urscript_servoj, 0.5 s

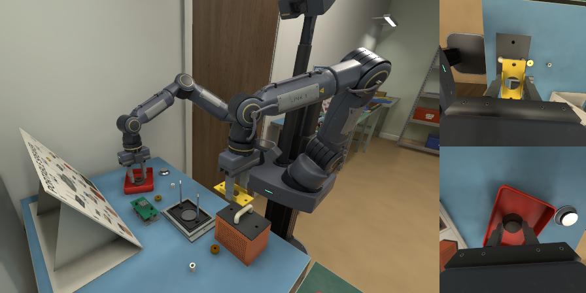R joints 31 47 30 73 -39 67 -83, 559 -333 28, 0 11 -99, -100 1 0, 41. L joints -12 30 10 87 -25 73 -61, 486 118 171, 0 0 -100, 100 -1 0, 46. Torso joints 446. Base. Camera 859 395 499, -67 -63 -40, -70 71 6
servoj([0.5485, 0.8229, 0.5311, 1.2689, -0.6814, 1.1724, -1.4479]) # right
rq_move(160) # right
servoj([-0.2082, 0.5179, 0.1769, 1.5103, -0.4320, 1.2737, -1.0565]) # left
rq_move(148) # left
set_torso([0.446])
set_base([0.000, 0.000, 0.0000])

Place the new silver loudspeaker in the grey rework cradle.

servoj([0.5415, 0.7857, 0.5403, 1.2681, -0.6687, 1.2049, -1.4577]) # right
rq_move(148) # right
rq_move(158) # left
